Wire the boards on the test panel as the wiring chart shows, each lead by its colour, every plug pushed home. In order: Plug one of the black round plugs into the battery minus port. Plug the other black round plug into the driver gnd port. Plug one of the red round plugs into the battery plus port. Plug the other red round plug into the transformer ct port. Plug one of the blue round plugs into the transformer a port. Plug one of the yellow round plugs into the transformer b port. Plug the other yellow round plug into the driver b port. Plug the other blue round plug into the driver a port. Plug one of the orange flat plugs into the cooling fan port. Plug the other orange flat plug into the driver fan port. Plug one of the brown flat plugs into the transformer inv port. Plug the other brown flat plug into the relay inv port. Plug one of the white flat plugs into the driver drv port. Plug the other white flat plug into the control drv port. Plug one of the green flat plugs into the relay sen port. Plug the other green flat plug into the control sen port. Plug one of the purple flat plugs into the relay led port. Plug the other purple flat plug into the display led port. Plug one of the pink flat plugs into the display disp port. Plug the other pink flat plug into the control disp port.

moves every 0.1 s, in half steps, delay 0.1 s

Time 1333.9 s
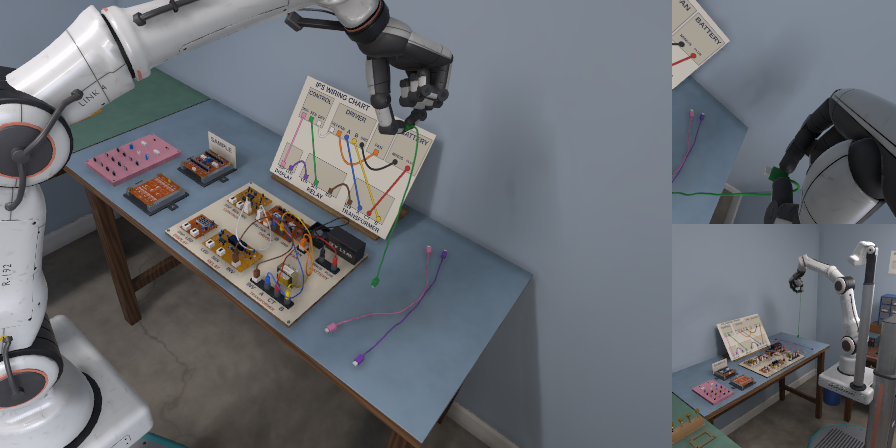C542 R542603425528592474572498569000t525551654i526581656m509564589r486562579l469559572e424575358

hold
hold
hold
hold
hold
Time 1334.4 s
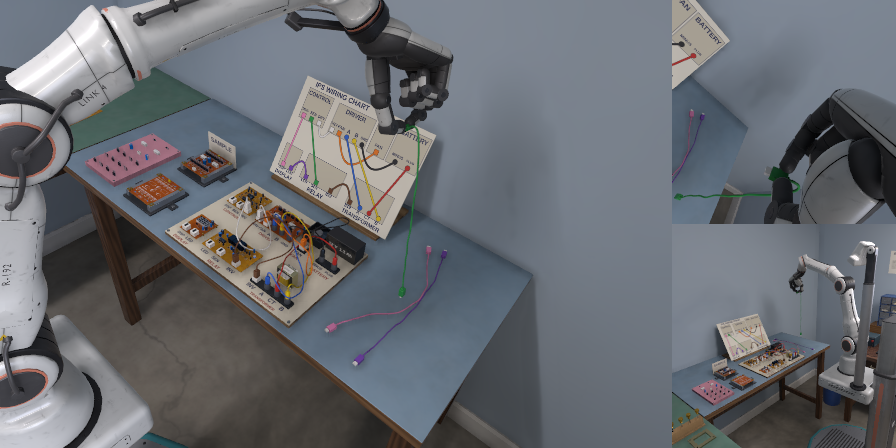C542 R542603425528592474572498569000t525551654i526581656m509564589r486562579l469559572e424575358

hold
hold
hold
hold
hold
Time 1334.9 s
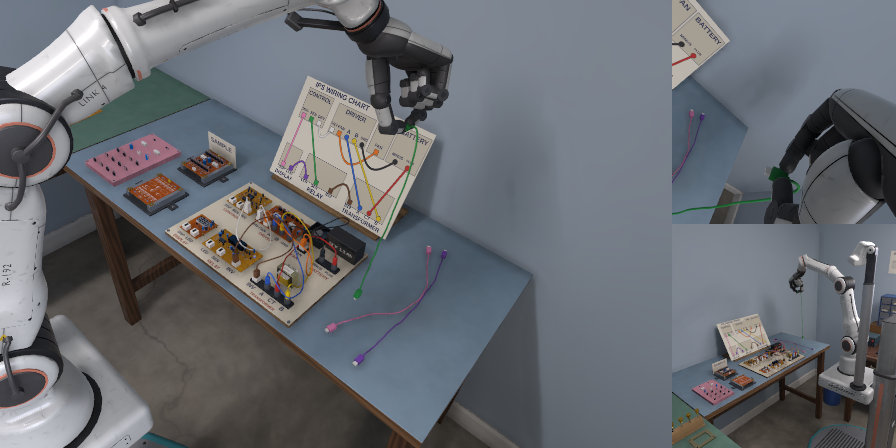C542 R542603425528592474572498569000t525551654i526581656m509564589r486562579l469559572e424575358

hold
hold
hold
hold
hold
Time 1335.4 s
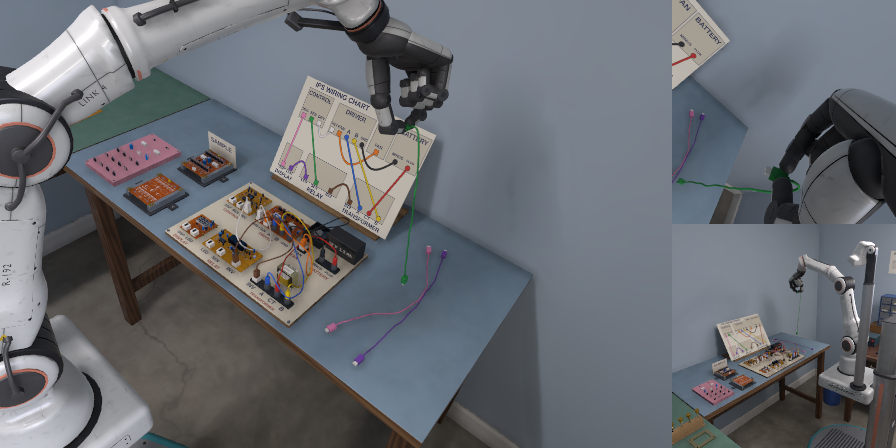C542 R542603425528592474572498569000t525551654i526581656m509564589r486562579l469559572e424575358

hold
hold
hold
hold
hold
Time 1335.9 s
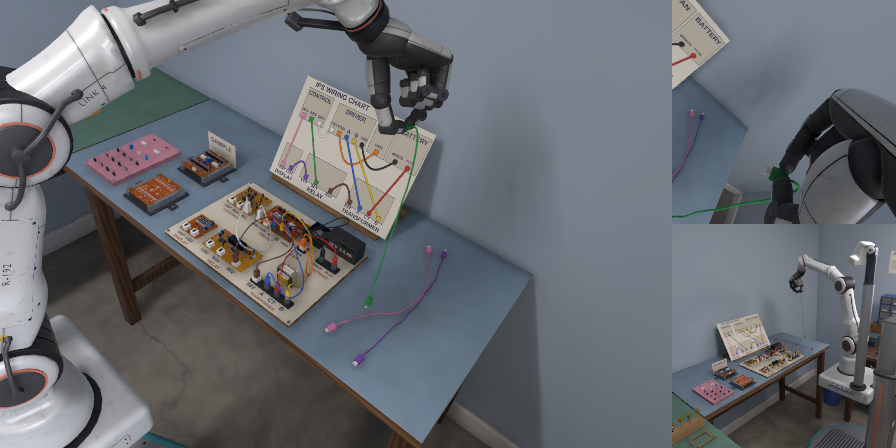C542 R542603425528592474572498569000t525551654i526581656m509564589r486562579l469559572e424575358

hold
hold
R474496477497508500500
R448494455495516497500
R428490437492522496500t501506498i501492496
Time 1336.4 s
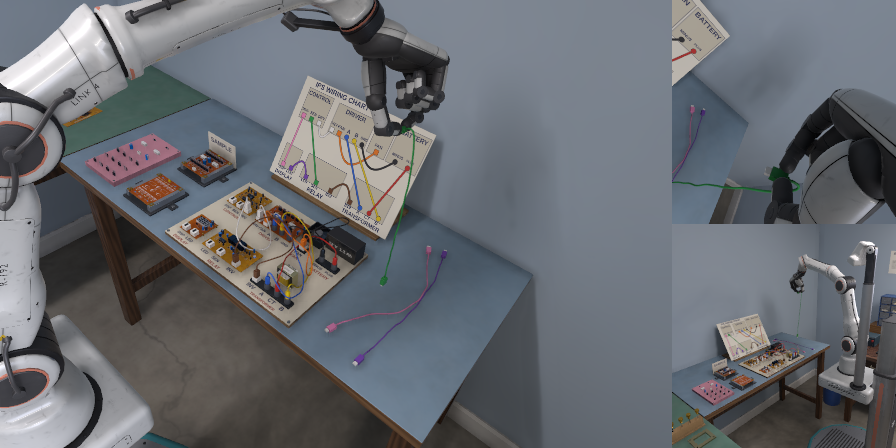C542 R539603422527592472575498566000t525551654i526581656m509564589r486562579l469559572e422575357

R422492432490526498500t501507497i502491495
R422494432490528498500t501509497i502490495
R420494431487528497500t501510496i502489494
R419492429486528499500t502512495i503488493
R420492431487528500500i503487493
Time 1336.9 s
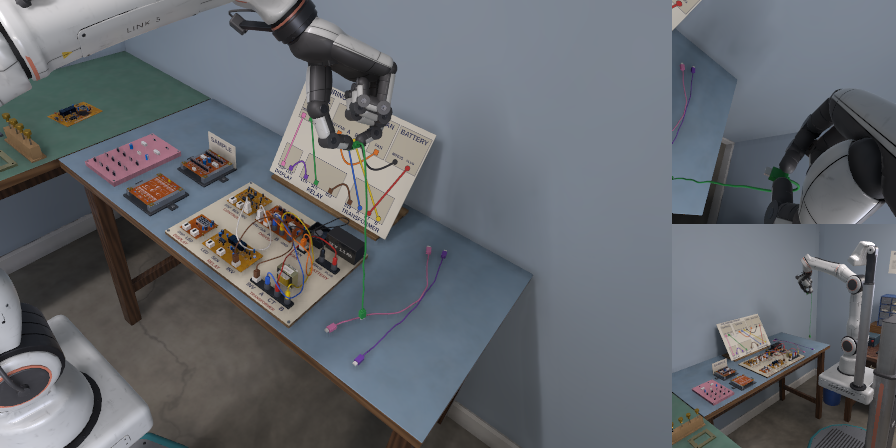C542 R517601403523588459588499547000t525551654i526580656m509564588r486562579l469559572e404571345

R419494432489530499500
R415498440489528499500i501487492
R407502462490520500500
R402508487493512504500
R400516517498504504500
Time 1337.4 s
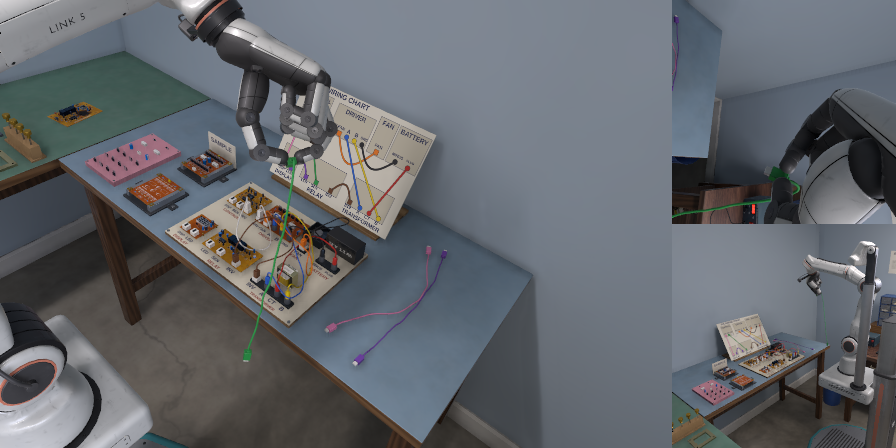C542 R493601389515584448596499527000t525551654i526580656m509564588r486562579l469559572e393572332

R404522540502496506500
R409524553502492506500
R410526558504492507500
R410528558505492506500
R410526558505492506500
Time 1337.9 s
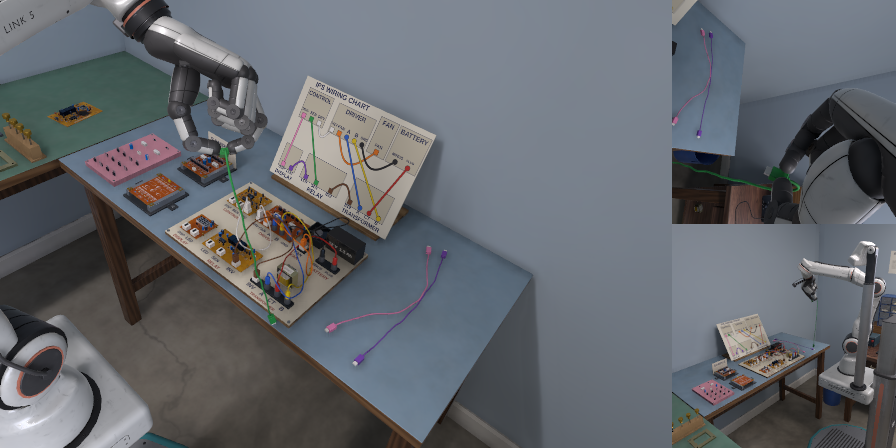C542 R468607401517586451595500532000t525551654i526580656m509564588r486562579l469559572e394574323

R413526558505492506500
R415532557505490506500
R421546555504490505500
R430562550501490502500
R446584541492488496500
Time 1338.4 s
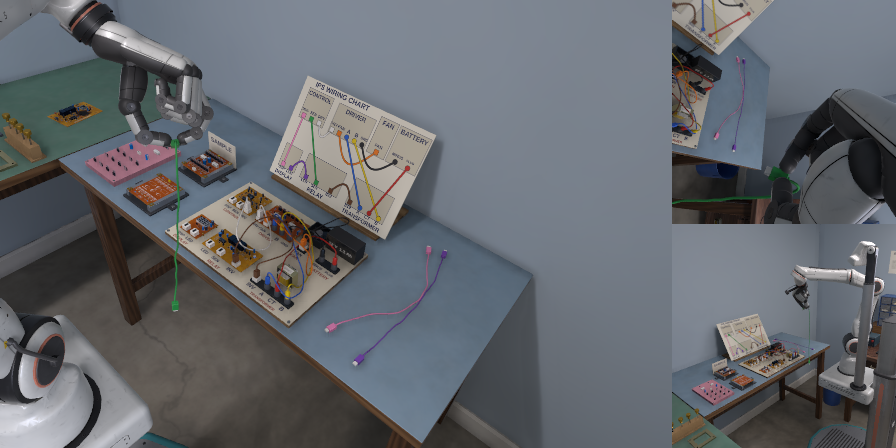C542 R444619417521587456591499542000t525551654i526580656m509564588r486562579l469559572e402573325

R463600533485488491500
R475608526483486488500
R481612524483486488500
R486612521483486488500
R489612522481486487500
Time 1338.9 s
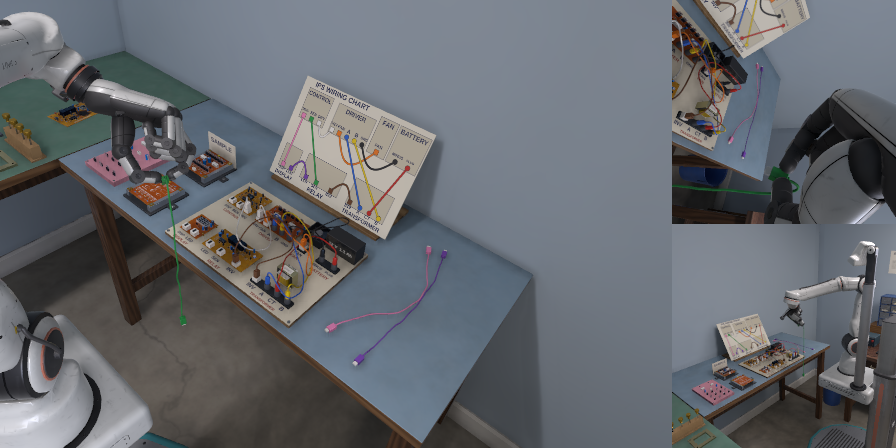C542 R438646424536576446585497553000t525551654i526580656m509564588r486562579l469559572e403571339

R495612522481486487500
R501612523483486488500
R509610524483484488500
R514610527484484487500
R519606533484484487500
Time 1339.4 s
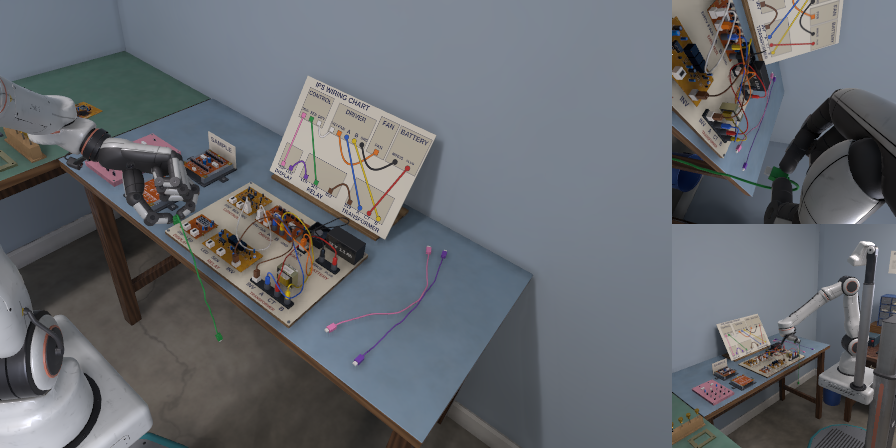C542 R439672430552560439578497563000t525551654i526580656m509564588r486562579l469559572e399573358

R524598542484484487500
R530586558484486487500
R534574573484486487500
R537560583484484487500
R535552585484484487500
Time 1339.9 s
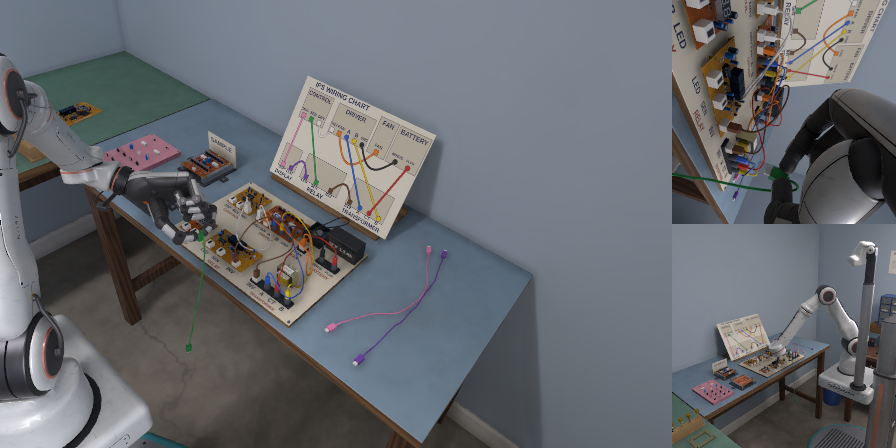C542 R448696448567540438568499573000t525551654i526580656m509564588r486562579l469559572e395588395

R527550568488488492500
R520548546493490495500
R511530522497494497500
hold
R502500499
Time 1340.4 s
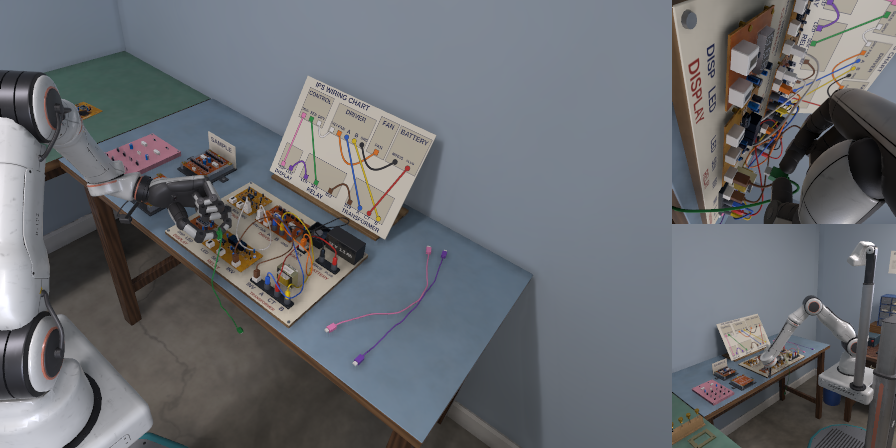C542 R453705459573532439564502577000t525551654i526580656m509564588r486562579l469559572e395599407

Rt501508497i502491495
Rt500505499i501494497
Rt500505498
hold
hold
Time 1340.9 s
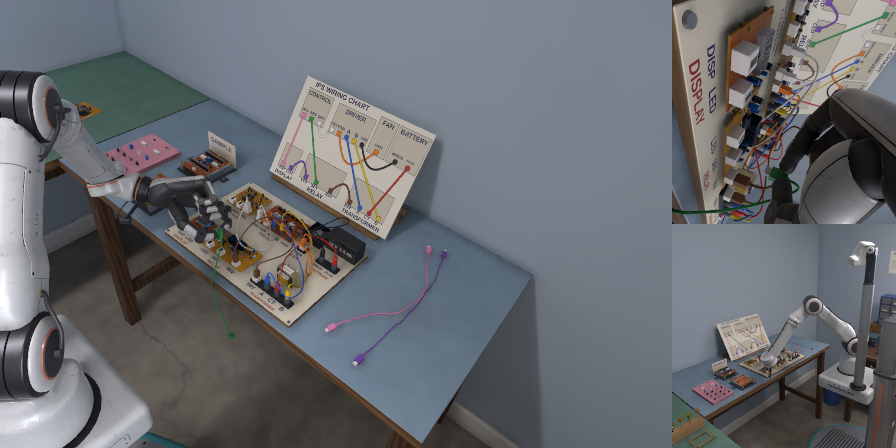C542 R453705459573532440564501577000t525551655i526580656m509564588r486562579l469559572e395599407

hold
hold
hold
R500500497
R499514498497498497500
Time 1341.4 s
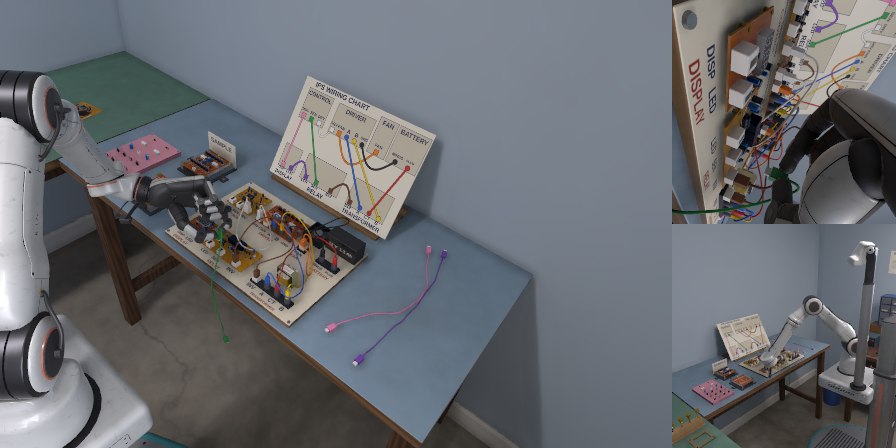C542 R453705459573532440564501577000t525551655i526580656m509564588r486562579l469559572e395599407

R500528500495498494500
R500530500496500493500
R500522497i501493496
R500516497i501494497
R500512497
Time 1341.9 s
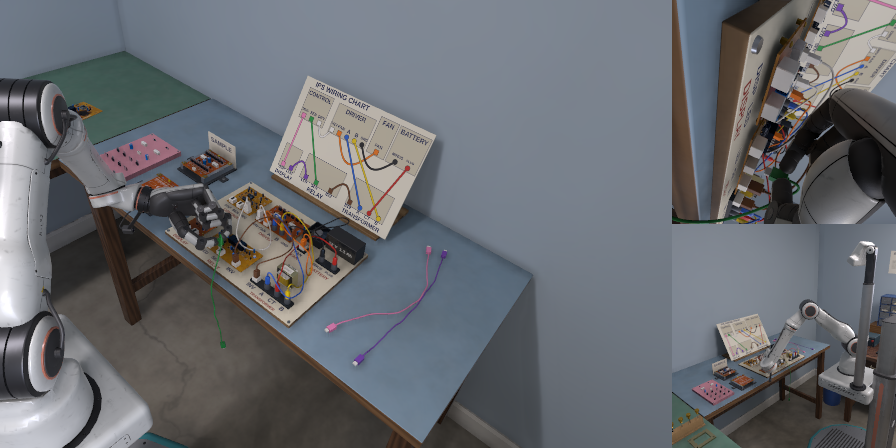C542 R453711459574528439563501577000t525551655i526580656m509564588r486562579l469559572e394604412

R500512497
R500514497
hold
Ri501493496
Rt502507497i502492495
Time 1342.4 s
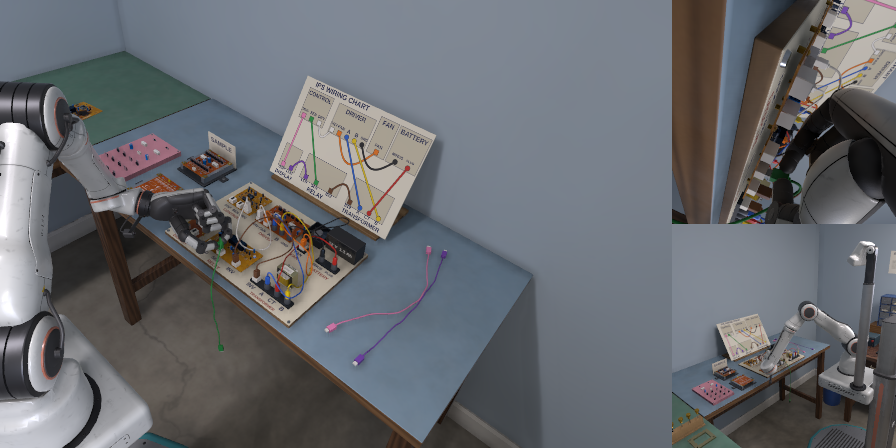C542 R453714460574528439563500577000t524551654i526580656m509564588r486562579l469559572e394606414

Rt502509497i502491495
Rt502510496i502490494
Rt502511495i502488493
Rt503512495
Ri503487493
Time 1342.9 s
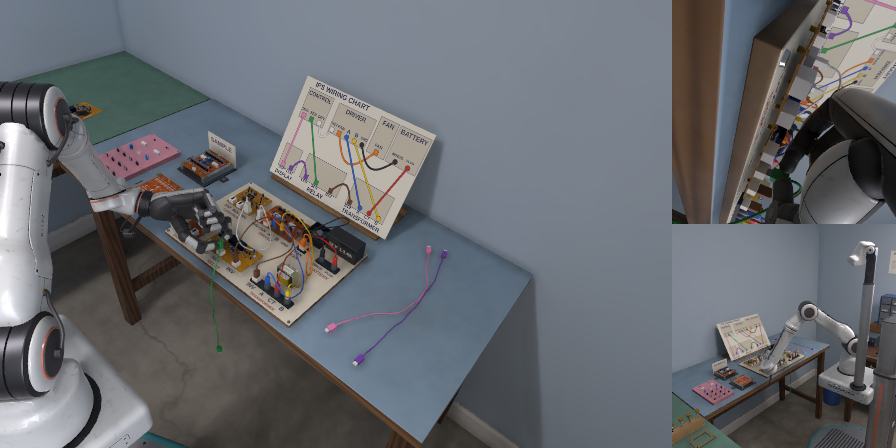C542 R453714460574528439563500578000t524551654i526580656m509564588r486562579l469559572e394606413

hold
Rt504518491i504482489m500500501r500499501l501500501
Rt504525487i504476484
R502504496502500499500l500500501
R501510494506500495500t505526486i506475483r500500499
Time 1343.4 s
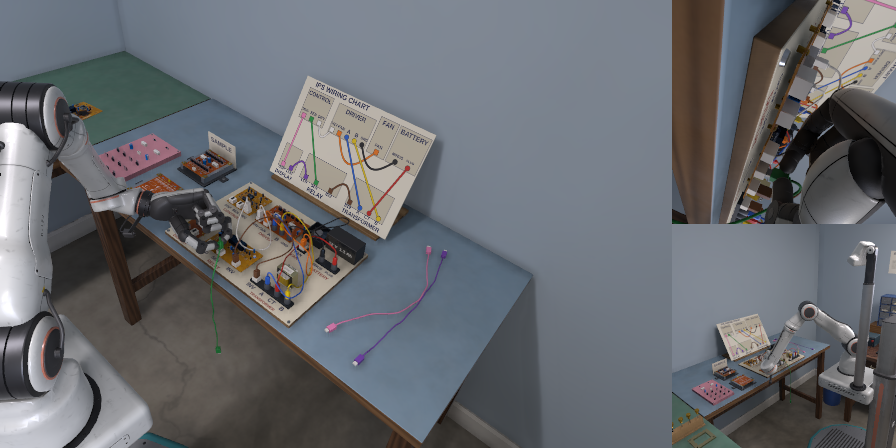C542 R453714460574528439563500578000t524552654i526580656m509564589r486561580l469559572e394606413

R499514493509500492500
R501518492506500492500
R502518490505500493500
R501520492505500493500
R501516492
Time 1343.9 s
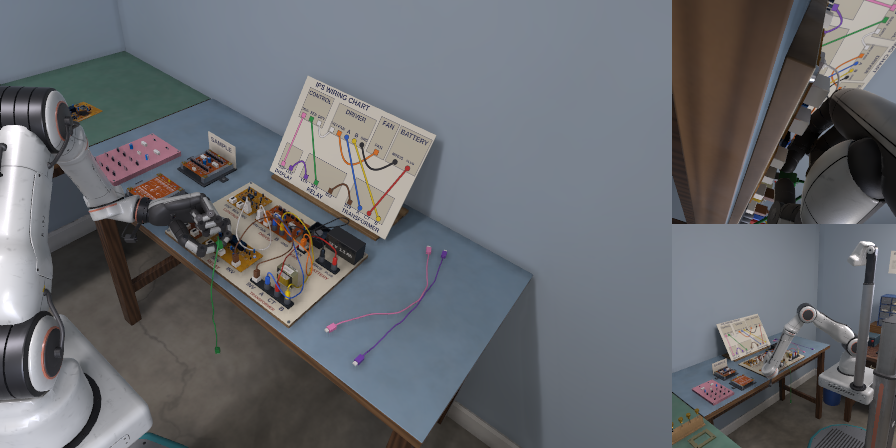C542 R453717460576528442563491577000t522552654i526581656m509564589r486561580l468559573e392609415

R504512492
Rt507525486i505475484l501500500
hold
hold
hold
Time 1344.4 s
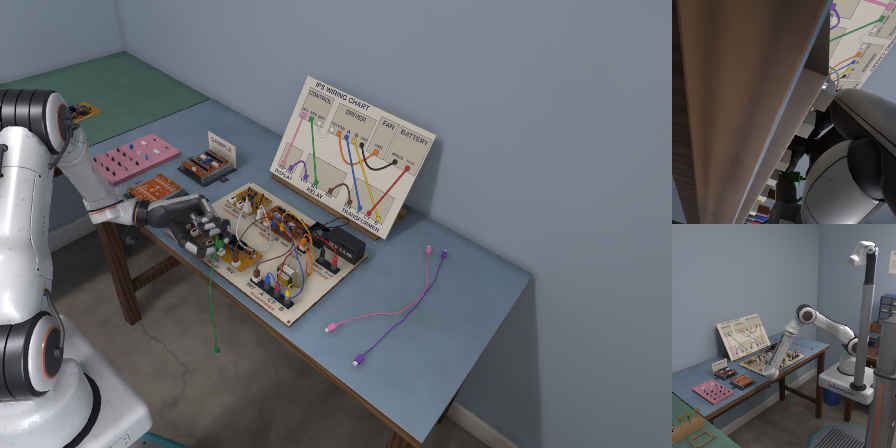C542 R453718460577528442562489577000t521553654i526581657m509564589r486561580l469559572e392611416

hold
hold
R502506493498500501500
R502502496501498502500
R502502496505498509500
R502500496510498515500
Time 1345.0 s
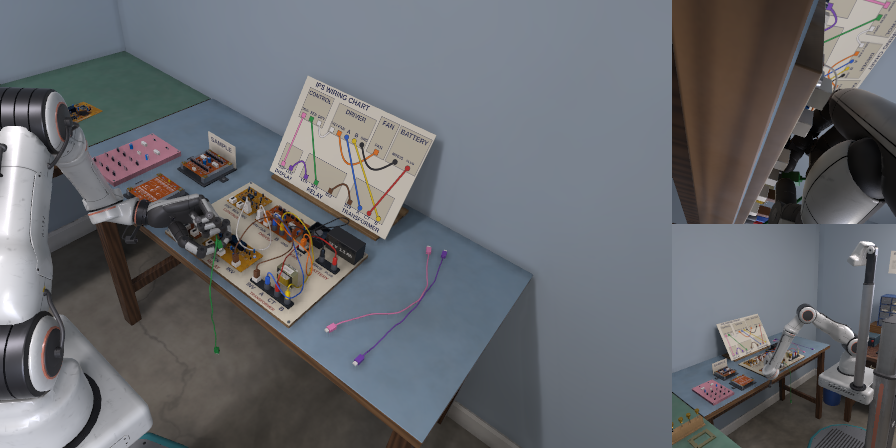C542 R453718460577530443562488578000t521553654i527581657m509564589r486561580l469559572e392610416

R503500495514500520500
R503500495515500521500
R503500495515500521500
R503498495515500521500
R503498495515500521500
